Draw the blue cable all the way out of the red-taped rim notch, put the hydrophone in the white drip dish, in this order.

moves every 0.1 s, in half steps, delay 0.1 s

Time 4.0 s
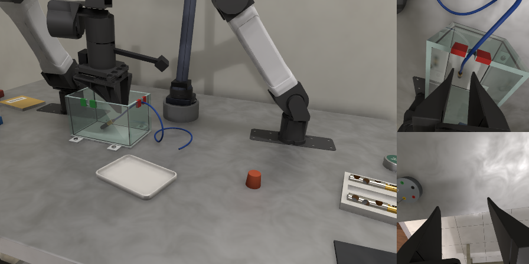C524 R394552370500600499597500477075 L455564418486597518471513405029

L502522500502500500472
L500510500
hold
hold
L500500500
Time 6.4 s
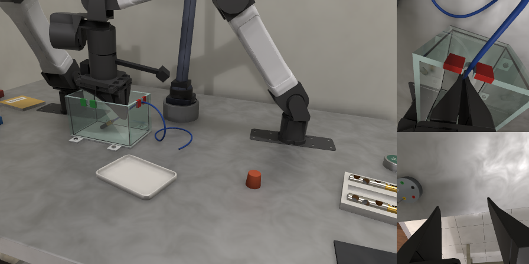C524 R394552370500600499597500477075 L455567419486597518471513405003

L507402497497472507500
L505392497497468507500
L504390491497466507500
L509394473497466507500
L520408449495464507500
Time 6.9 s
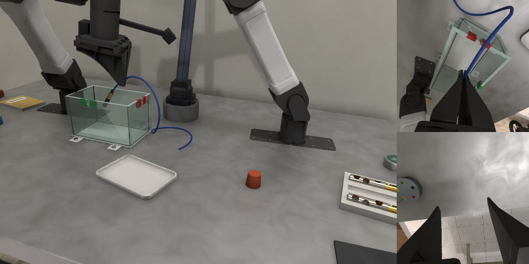C524 R394552370500600499597500477075 L456546418477597512491510401002

L530442424495464505500
L538476407495464503500
L542502396495464503500
L540518396493466503500
L539538400493466503500
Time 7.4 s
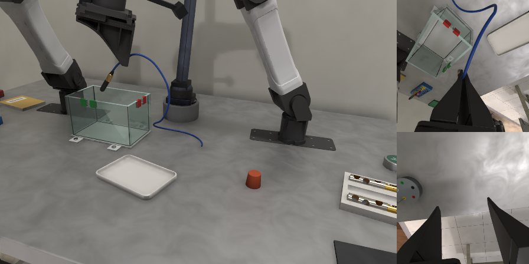C524 R394552370500600499597500477075 L463534400471596501519506402002

L535554409493466503500
L531570420495466503500
L527578430495468503500
L521576443495472503500
L517568454496476501500
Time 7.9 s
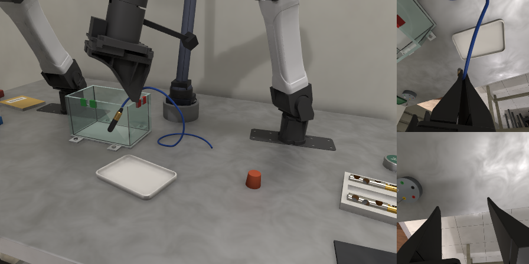C524 R394552370500600499597500477075 L471547380471595488544503410002

L513556466496482501500
L511544476498488502500
L507526485
L503512493
L501502496498498500500
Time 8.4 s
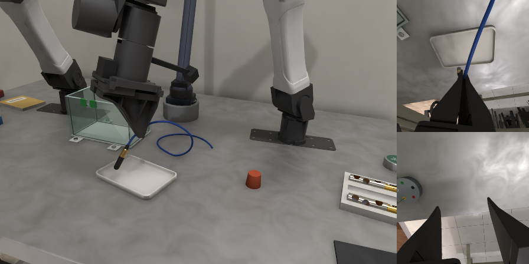C524 R394552370500600499597500477075 L474559373472594483556501417002

hold
hold
hold
hold
L500502500
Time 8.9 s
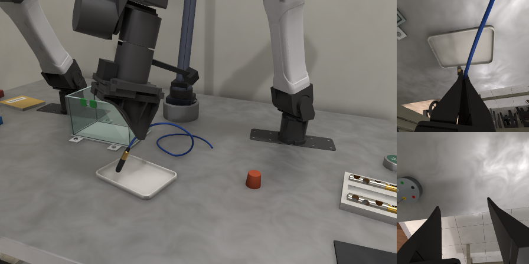C524 R394552370500600499597500477075 L474560372472594482556501417002

L507512505
L514524511
L523530517
L529532520
L533536520
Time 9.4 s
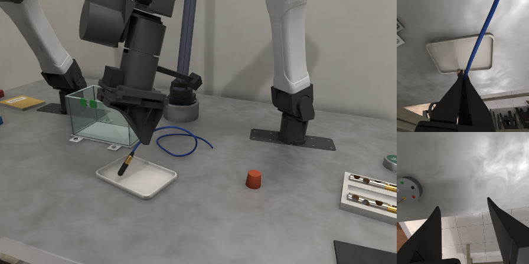C524 R394552370500600499597500477075 L476563374472594482556501417002

L531538520
L524538515
L516534511
L509524506
L502516502500500502540
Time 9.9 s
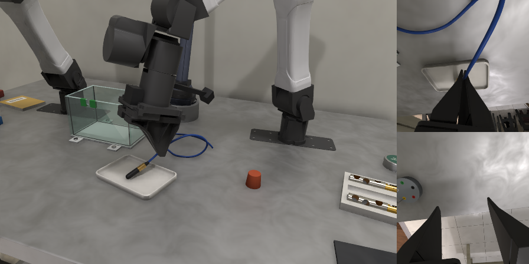C524 R394552370500600499597500477075 L482572378472594482556501417002

L498508502500500502540
L498504502500500500540
L500502500500500500523
hold
hold
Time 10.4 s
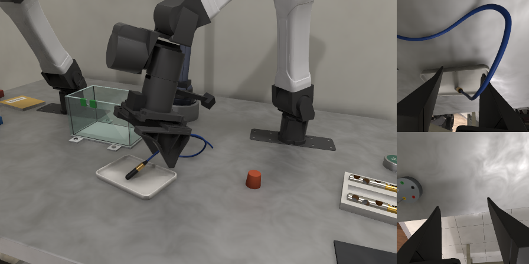C524 R394552370500600499597500477075 L483574379472594482556501417061

hold
L506466503
L511430506
L520400512
L528390515
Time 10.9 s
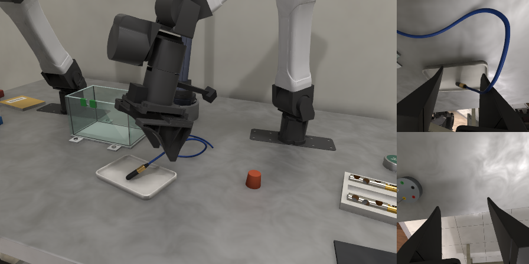C524 R394552370500600499597500477075 L484568379472594482556501417061

L531396518
L529412518
L522444514
hold
hold
